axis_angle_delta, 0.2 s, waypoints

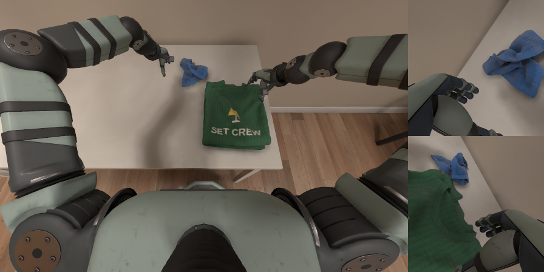R 518 -209 956, 0 0 -100, 94 33 0, 81, tips 13 -9 103, 18 88 105, 3 88 105, -11 88 102. L 665 171 936, -1 1 -100, -99 12 1, 69, tips 13 0 105, 18 -80 106, 3 -81 105, -10 -83 102. Base. Head 0 66. Camera 115 0 1415, 40 0 -91, 0 -100 0

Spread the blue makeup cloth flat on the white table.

right position: 0.0 0.0 0.0; thumb: 0.0 0.0 0.0; index: 0.0 0.0 0.1; middle: 0.0 0.0 0.0; ring: 0.1 0.0 0.0
left position: 0.5 -2.1 -1.8; rotation: -0.07 -0.13 -0.99 7.1; gripper: 5.6; thumb: 0.0 -0.3 0.0; index: 0.0 0.9 -0.1; middle: 0.0 1.0 0.0; ring: 0.0 1.1 0.0
base: 0.0 0.0 0.0
